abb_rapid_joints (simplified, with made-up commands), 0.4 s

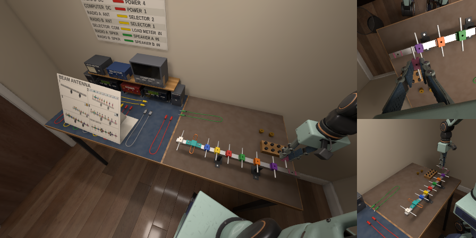R joints 27 12 18 122 -5 46 -20, 406 -73 168, 0 0 -100, -23 97 0, 19. Torso joints 346. Head 33 52. Camera -17 176 676, 52 34 -78, 55 -84 0
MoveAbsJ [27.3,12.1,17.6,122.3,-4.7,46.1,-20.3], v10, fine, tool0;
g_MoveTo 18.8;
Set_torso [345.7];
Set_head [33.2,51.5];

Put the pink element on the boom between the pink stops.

MoveAbsJ [35.3,15.9,17.1,122.6,-6.9,42.5,-28.8], v200, fine, tool0;
g_MoveTo 11.0;
Set_head [33.1,51.5];
